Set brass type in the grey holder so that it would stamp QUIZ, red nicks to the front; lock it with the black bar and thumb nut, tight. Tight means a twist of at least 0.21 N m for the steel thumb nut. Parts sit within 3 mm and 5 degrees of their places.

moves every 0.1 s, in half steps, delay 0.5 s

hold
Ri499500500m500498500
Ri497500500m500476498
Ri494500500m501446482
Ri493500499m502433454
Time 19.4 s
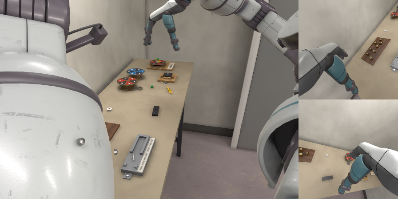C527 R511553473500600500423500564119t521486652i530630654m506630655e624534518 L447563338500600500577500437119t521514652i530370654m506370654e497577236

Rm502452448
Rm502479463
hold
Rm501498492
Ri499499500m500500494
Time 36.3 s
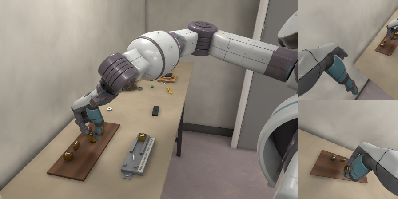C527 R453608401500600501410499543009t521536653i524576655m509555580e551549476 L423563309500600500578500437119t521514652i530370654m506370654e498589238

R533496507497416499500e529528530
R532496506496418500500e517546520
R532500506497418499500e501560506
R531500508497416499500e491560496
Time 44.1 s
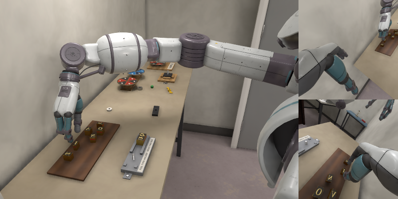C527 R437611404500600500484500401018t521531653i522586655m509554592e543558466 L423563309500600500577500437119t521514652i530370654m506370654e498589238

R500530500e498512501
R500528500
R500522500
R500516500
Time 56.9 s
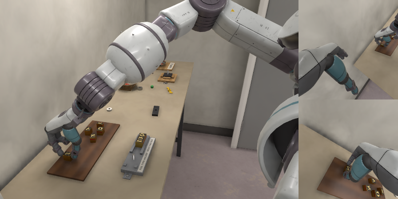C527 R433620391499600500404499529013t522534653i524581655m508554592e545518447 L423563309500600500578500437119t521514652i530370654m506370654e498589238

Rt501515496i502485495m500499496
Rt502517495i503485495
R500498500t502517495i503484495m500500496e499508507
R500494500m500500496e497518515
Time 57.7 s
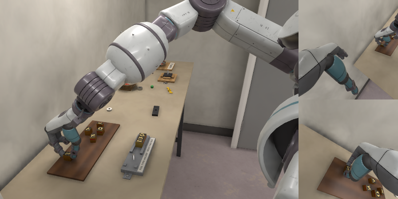C527 R433620391499600500404499529008t521536653i524576654m508553589e545518447 L423563309500600500578500437119t521514652i530370654m506370654e498589238

R528462506500456500500e526556592
R540474508500438500500m500501497e535572608
R547486511499426498500e540566601
R549486511499420498500e539554583
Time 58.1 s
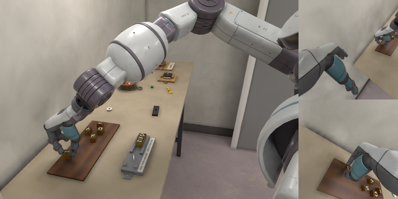C527 R433617391499600501404499529008t521537653i524577655m509554584e545522451 L423563309500600500578500437119t521514652i530370654m506370654e498589238

R548490506497420499500m500501499e535556570
R548492506497420499500e526566558
R547494507499422498500e516574543
R548496509499422498500e507580530
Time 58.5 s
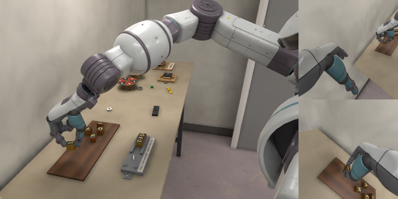C527 R440609392499600502400499495008t521537653i524577655m509554580e552534472 L423563309500600500578500437119t521514652i530370654m506370654e498590238

R549500508498420496500e500578518
R550500505498418496500e494572506
R550498505499418498500e485562492
R550500505501418497500e479550482
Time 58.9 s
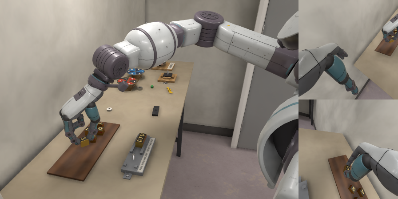C527 R449607393499600502414500449009t521537653i524577655m509555579e557543482 L423563309500600500578500437119t521514652i530370654m506370654e498590238

R550502505501418497500e475536475
R550502505500418496500e472512468
R550506505503418496500e470502464
R550504505503418496500e472500465
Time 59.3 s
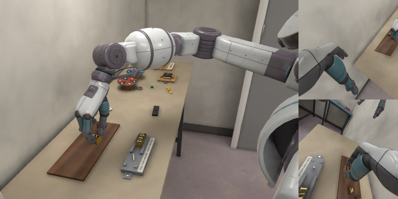C527 R459606395498600501454500411009t521537653i524577655m509556579e558558487 L423563310500600500578500437119t521514652i530370654m506370654e498590238

R550508505503416496500t504516496i502484495e471506463
R548508506503418496500e471504461
R549510503503418496500e474500464
R549514503503420496500e479474468
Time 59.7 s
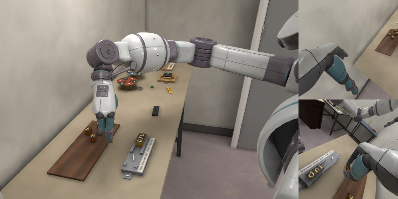C527 R469607396498600501509501400009t521537653i524577655m509556579e555566484 L423563309500600500578500437119t521514652i530370654m506370654e498589238

R545518503503428496500e488448477
R538520503503440496500e492444481
R526528502503460496500e493478486
R513530500502480499500e493500490
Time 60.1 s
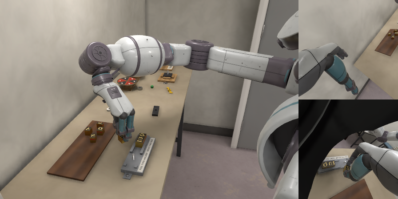C527 R479608398498600501562502422009t523537653i524577655m509556579e550567478 L423563309500600500578500437119t521514652i530370654m506370654e498589238

R503522501
hold
Rt501516496
hold
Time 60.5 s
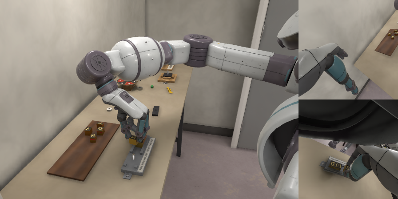C527 R488612399499600500592501461009t523537653i524577655m509556579e547560474 L423563309500600500578500437119t521514652i530370654m506370654e498589238

R500500500
R504502498502500508500
R508504498504500516500
R511504499506500520500
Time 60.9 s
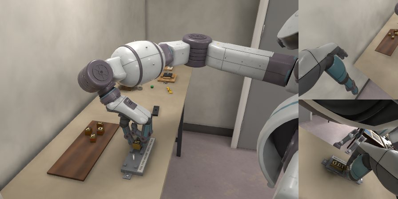C527 R490616399499600501595501470009t523537653i524577655m509556579e547560473 L423563310500600500578500437119t521514652i530370654m506370654e498589238

R508504498504500516500
R504504500501500511500
R503504501
R503504501500500500500
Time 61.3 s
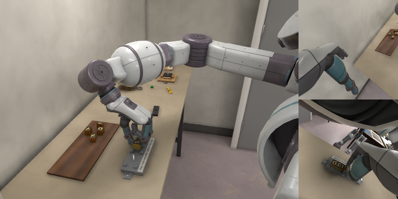C527 R490616399498600502595503470009t523537653i524577655m509556579e547560473 L423563309500600500578500437119t521514652i530370654m506370654e498589238

R504502500
R502502499499500494500
R498502501497500486500
R495506503494500480500e486512482
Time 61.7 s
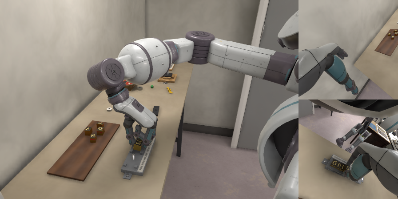C527 R491617399486599505594515470009t523537653i524577655m509556579e550558477 L423563309500600500578500437119t521514652i530370654m506370654e498589238

R493508504494500480500
R497506506497500486500
R499504507
hold
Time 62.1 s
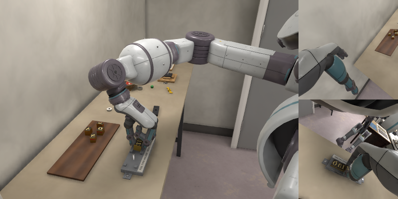C527 R491618399487599504594514470009t522536653i524576654m509556579e550559477 L423563309500600500578500437119t521514652i530370654m506370654e498589238

hold
hold
Rt502515496i502487496
Rt501506499i501495499
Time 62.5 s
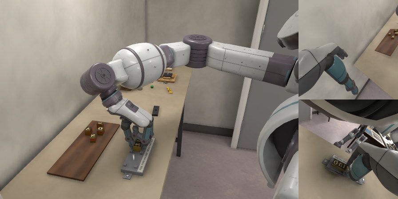C527 R490619399499600501595501470009t522536653i524576654m509556579e547561474 L423563309500600500578500437119t521514652i530370654m506370654e498589238

Rt500499500i500501500
hold
Rt500499500
Rt500499500i500500499
Rt500498500i499502500
Rt500495500i499507500m500499503
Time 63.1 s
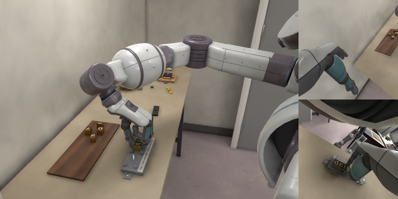C527 R490619400500600501595501470010t522536653i524577655m509556579e547562474 L423563309500600500578500437119t521514652i530370654m506370654e498589238

Ri499507500m500500507
Rt500498500m500499508
Rm500500508
Rt500501500m500500503
R500498500m500500503
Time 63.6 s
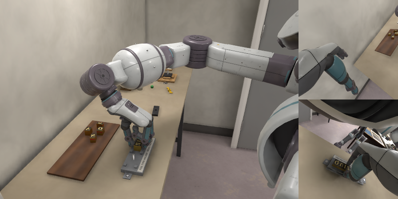C527 R490619400500600501595501470013t522533653i524579654m509556579e547562474 L423563309500600500578500437119t521514652i530370654m506370654e498589238

R500486500m500500503
R500472500
R500460500m500500503e504462500
R502458499e504438495
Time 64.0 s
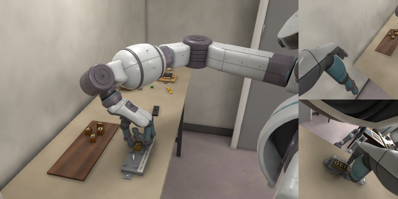C527 R490619400500600501595501470019t522530653i523586654m509554587e547562474 L423563309500600500578500437119t521514652i530370654m506370654e498589238

R500468500e504448495
hold
hold
hold
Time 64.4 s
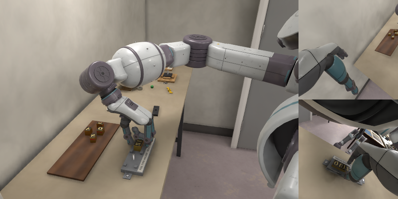C527 R490615400500600501595501470019t522530653i523586654m509554591e548558474 L423563309500600500578500437119t521514652i530370654m506370654e498589238

hold
Rt499497501i499504502
Rt499486502i498517503
Rt500470501i499530501
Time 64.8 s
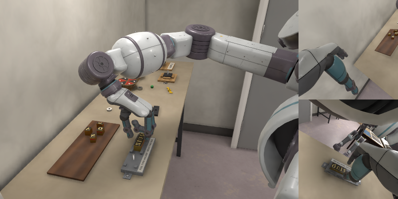C527 R490610400500600501595501470019t522530653i523586654m509554592e548552473 L423563309500600500578500437119t521514652i530370654m506370654e498589238

Rt501465499i500532498
Rt501473497i500527495
Rt500483496
Rt500492498
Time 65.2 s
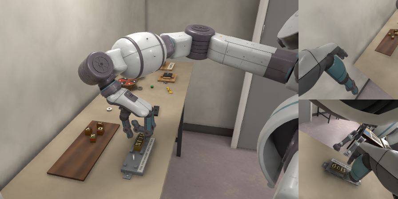C527 R490610400500600501595501470020t522530654i523587655m509554592e548552473 L423563309500600500578500437119t521514652i530370654m506370654e498589238

hold
hold
R502484508t500506501i500491502
R507468521500498500500t500510501i500488502
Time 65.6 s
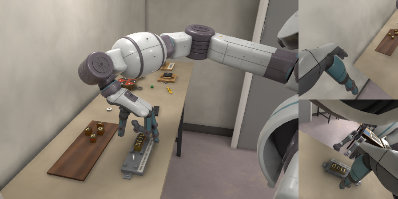C527 R490610400500600501595501470073t522494654i521623655m509554593e548552473 L423563309500600500578500437119t521514652i530370654m506370654e498589238

R512460548500496500500t500512501i500486502e523476526
R518464572500496500500t500511500i500489500e536476542
R522470593499494498500t500510500i500489500e547462550
R524480601499494498500t499510500i500489499e550458548
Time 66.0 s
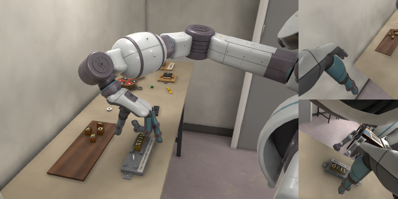C527 R490610400500600501595501470085t522486652i521630652m509554593e548552473 L423563309500600500578500437119t521514652i530370654m506370654e498589238

R524486605501494497500t500510499i501489493e553466549
R524496605501494497500t500510494i501490488e554470546
R523500603501494497500t502511486i503491484e551458536
R523506603501494497500t502511483i502492488e553450531
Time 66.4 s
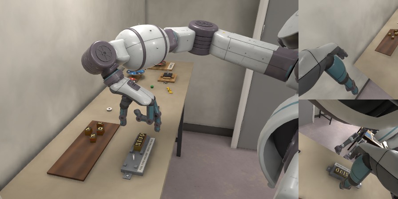C527 R493603409499600501596501472064t522499653i521614655m509554593e553548479 L423563309500600500578500437119t521514652i530370654m506370654e498589238

R525514602501494497500i502491493e548468531
R524522601502494499500t501506492i501496497e544494536
R522536597502494499500t500505497i500498499e539498531
R521544591502494499500t500503499i500498500e534488522
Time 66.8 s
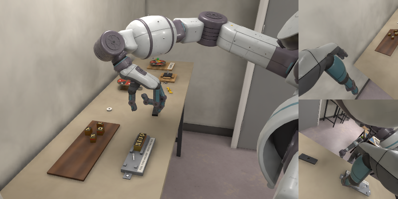C527 R498600430501600500597500476043t522513652i522598648m509554593e564541489 L423563309500600500578500437119t521514652i530370654m506370654e497590238

R517554570501494497500e523502517
R511556546t500501500e513520516
R504550525e501528511
R501538511t500503499i500497499m500500499e498520505
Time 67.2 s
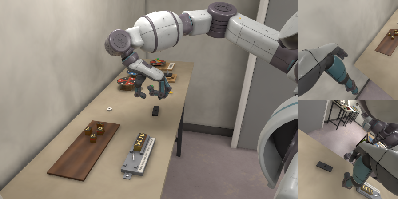C527 R503603451502600500598498480027t524524635i525588635m509554593e574535496 L423563309500600500578500437119t521514652i530370654m506370654e498590238

R498520501t500501500i500499500m500500501
Rt500501500i500499500m500500501
Rt500501500i500501500m500500501
Ri500501500
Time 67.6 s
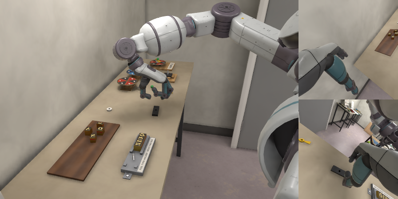C527 R507615467503600500599497484022t524527634i525586635m509554593e579538501 L423563309500600500578500437119t521514652i530370654m506370654e498590238

hold
R501506502
R501514502
R501524502
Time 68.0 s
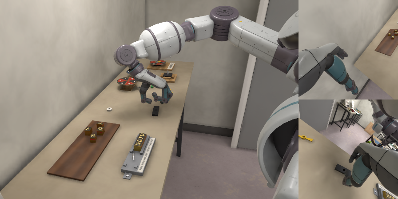C527 R507618467503600501599497484020t524529633i525585635m509554593e579539501 L423563309500600500578500437119t521514652i530370654m506370654e498589238

R501530502
R501534502e496514502
R501532502e498510501
R500528500e497506499
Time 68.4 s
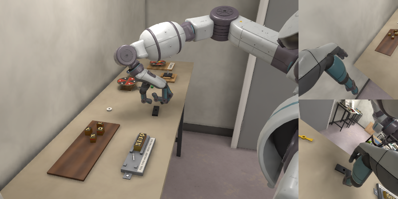C527 R507619468503600501599497484019t524530633i525586635m509554593e579539501 L423563309500600500578500437119t521514652i530370654m506370654e498589238

R502524499e496512500
R499514498
R500512500
hold
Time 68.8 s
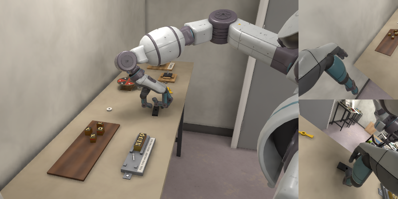C527 R507626468503600501599497484019t524530633i525586635m509554593e578543501 L423563309500600500578500437119t521514652i530370654m506370654e498589238

R500504500
hold
hold
Rt500503500i500497500
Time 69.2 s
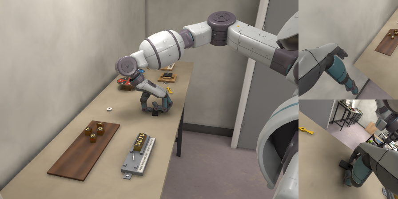C527 R507629468503600501599497484019t524530633i525586635m509554593e578545501 L423563309500600500577500437119t521514652i530370654m506370654e497590238

Rt500505500i500495500
hold
Ri500496501
Rt500497501i500496501
Ri500496501
Ri500495500
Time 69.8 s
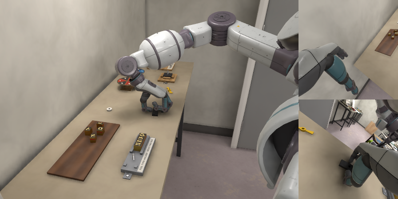C527 R507629468503600501599497484017t524531633i525584635m509554593e578545501 L423563309500600500578500437119t521514652i530370654m506370654e497590238

Ri500495500
Rt500501499i500498499
Rt501506498i501495497m500500497
Rt501511497i501492496m500499496
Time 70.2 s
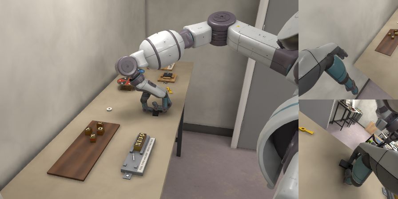C527 R507629468503600501599497484013t524534633i526579635m509554593e578545501 L423563309500600500578500437119t521514652i530370654m506370654e497590238

Rt502511497i502491496
Rt501511496i502488495m500500496
Rt501511496m500500496
R501502502m500500496
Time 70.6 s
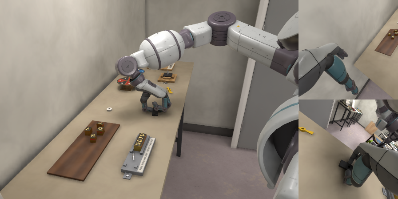C527 R507630468503600501599497484011t524533632i527576634m509554593e578545501 L423563309500600500578500437119t521514652i530370654m506370654e497590238

R500500500m500500496
R500496500
R500490500m500500496
R500480500
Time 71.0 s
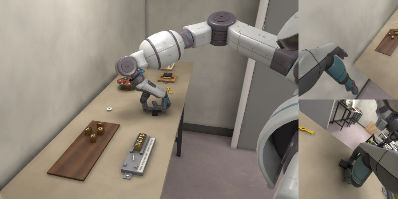C527 R507630468503600501599497484009t525536633i527576635m509554588e577545501 L423563309500600500578500437119t521514652i530370654m506370654e497590238

R500470500m500501497
R501456497e504472495
R500440491e503464492
R493426474m500501498e500460487
